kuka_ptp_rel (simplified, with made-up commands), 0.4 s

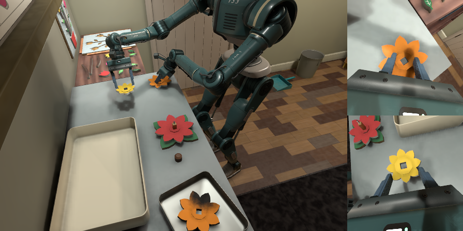R joints 57 16 -40 59 -108 82 -57, 606 -79 117, 8 57 -82, 99 -15 -1, 70. L joints 52 4 -87 92 -148 61 37, 394 -170 27, 33 -48 -82, -82 -57 0, 46. Torso joints 421. Base. Camera 737 822 702, -28 -68 -68, -90 43 -5

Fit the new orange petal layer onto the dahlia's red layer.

R: PTP_REL {A1 -0.03, A2 0.03, A3 0.00, A4 0.12, A5 -0.01, A6 0.01, A7 0.07}
R: GRIP(67.9)
L: PTP_REL {A1 0.87, A2 0.09, A3 0.69, A4 1.30, A5 0.84, A6 1.43, A7 0.08}
L: GRIP(43.7)
